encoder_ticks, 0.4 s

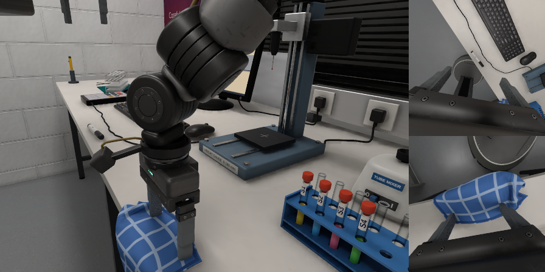R joints -54 86 -45 132 12 -43 124, 32 -443 13, 0 0 -100, 71 70 0, 99. L joints 133 -11 -126 99 -38 35 -157, 455 -37 346, 0 0 -100, 0 -100 0, 110. Torso joints 785. Camera -274 -563 295, 92 19 -35, 22 -98 2
1435,3026,1537,3545,2187,1556,3457,99,3564,1921,609,3176,1610,2451,259,110,785

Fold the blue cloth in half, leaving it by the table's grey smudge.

1430,3076,1531,3499,2187,1631,3504,99,3564,1919,609,3173,1610,2453,259,110,785
